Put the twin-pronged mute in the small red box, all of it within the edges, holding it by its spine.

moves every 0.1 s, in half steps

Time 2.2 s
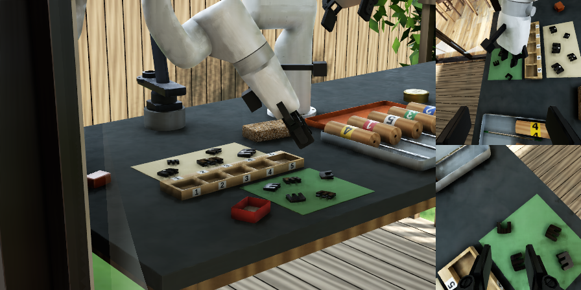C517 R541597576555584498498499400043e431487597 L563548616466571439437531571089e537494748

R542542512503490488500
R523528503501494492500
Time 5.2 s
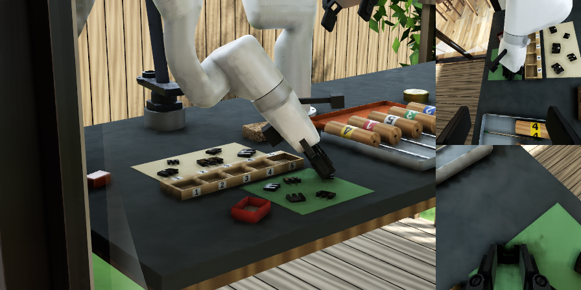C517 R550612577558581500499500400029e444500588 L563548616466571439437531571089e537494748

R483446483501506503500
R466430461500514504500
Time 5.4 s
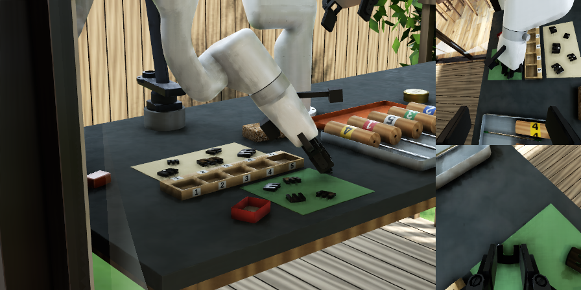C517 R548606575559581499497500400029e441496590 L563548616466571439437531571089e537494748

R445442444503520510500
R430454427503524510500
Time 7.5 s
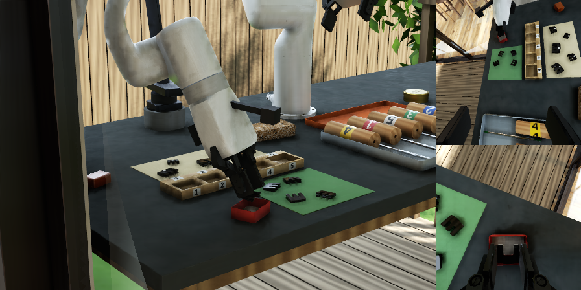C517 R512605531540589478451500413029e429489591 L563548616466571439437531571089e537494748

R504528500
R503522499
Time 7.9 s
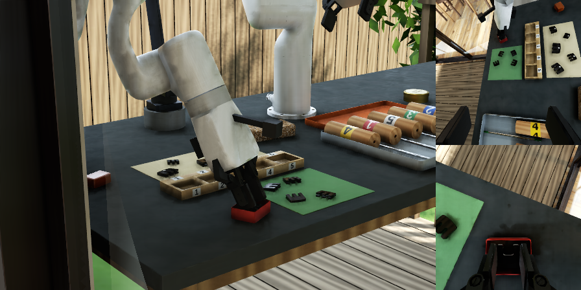C517 R513610531540589478451500413029e432491588 L563548616466571439437531571089e537494748

R500504500
hold
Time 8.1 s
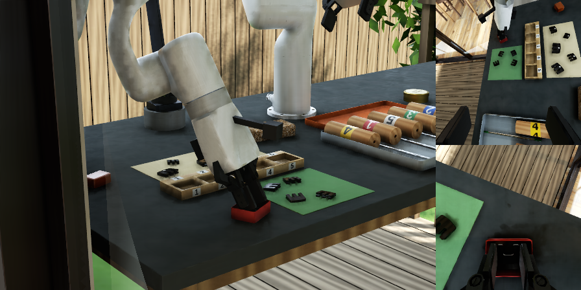C517 R513610531540589477451500413029e432491588 L563548616466571439437531571089e537494748

hold
hold
R500500500500500500510
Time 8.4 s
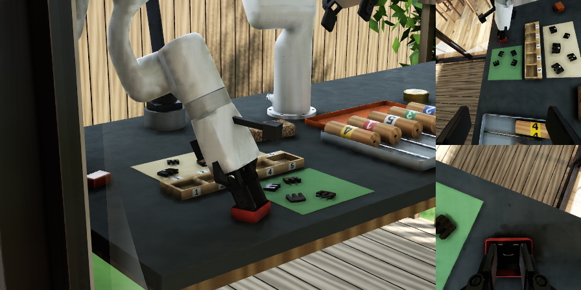C517 R513610531540589477451500413029e432491588 L563548616466571439437531571089e537494748

R500500500500500500506
hold
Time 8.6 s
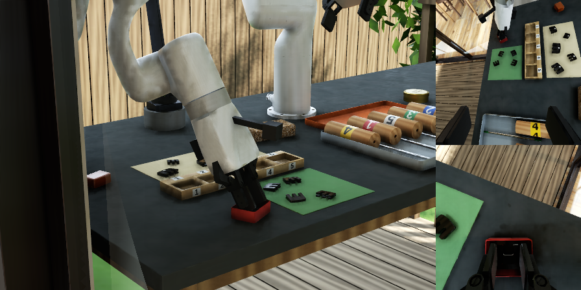C517 R513610531540589477451500413031e432491588 L563548616466571439437531571089e537494748

hold
hold
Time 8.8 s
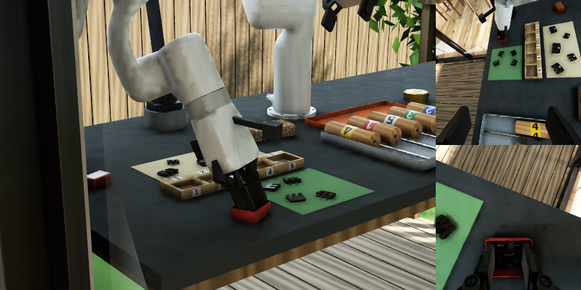C517 R513610531540589477451500413035e432491588 L563548616466571439437531571089e537494748

hold
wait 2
R500484500
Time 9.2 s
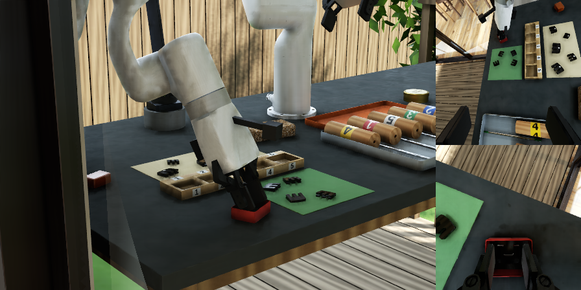C517 R513610531540589477451500413035e432491588 L563548616466571439437531571089e537494748

R500466500
R499440502
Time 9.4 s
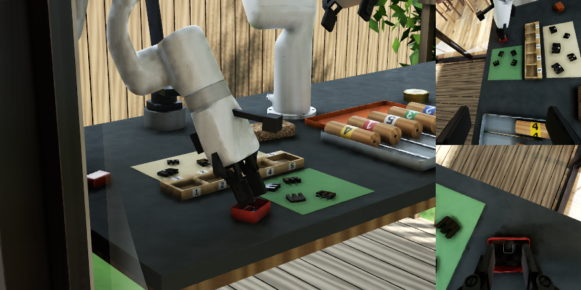C517 R513606531540589477451500413035e431490590 L563548616466571439437531571089e537494748

R495428507
R492416516
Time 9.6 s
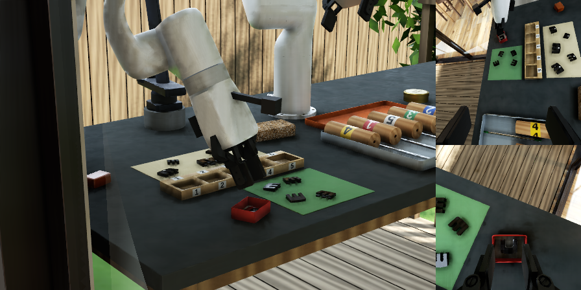C517 R512600531540589477451500413035e427487594 L563548616466571439437531571089e537494748

R486418525
R484434530
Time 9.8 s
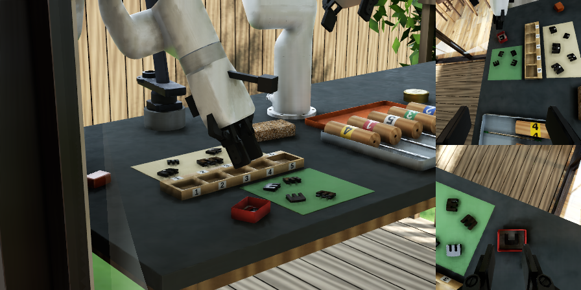C517 R511590534540589477451500413035e423483600 L563548616466571439437531571089e537494748

R486452525
R491478518
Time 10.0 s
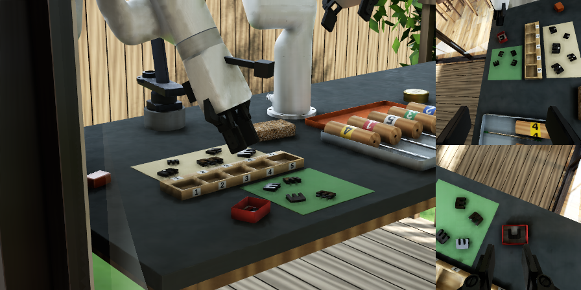C517 R509586537540589477451500413035e419480604 L563548616466571439437531571089e537494748

R496492505
hold
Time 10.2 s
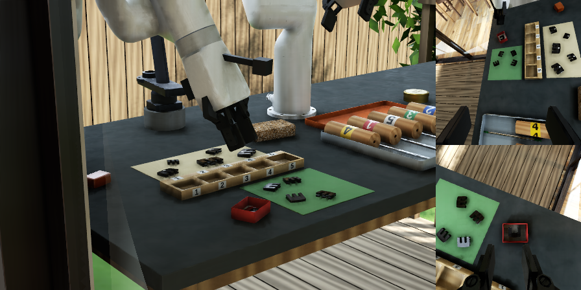C517 R509586537540589477451500413035e418480605 L563548616466571439437531571089e537494748

hold
hold
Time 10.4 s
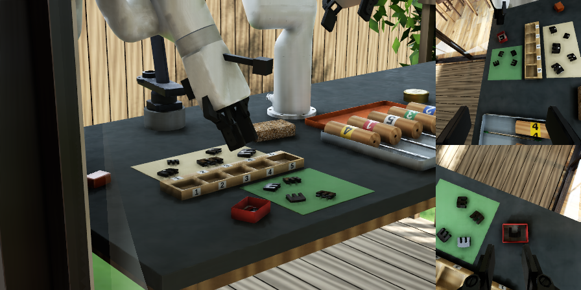C517 R509586537540589477451500413035e418480605 L563548616466571439437531571089e537494748

hold
hold
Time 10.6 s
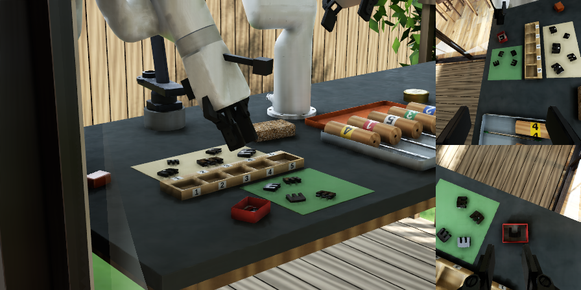C517 R509586537540589477451500413035e418480605 L563548616466571439437531571089e537494748

hold
hold
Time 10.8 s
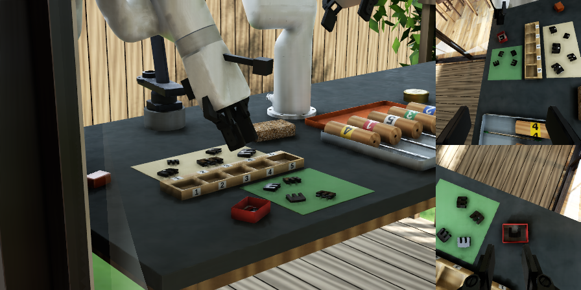C517 R509586537540589477451500413035e418480605 L563548616466571439437531571089e537494748

done
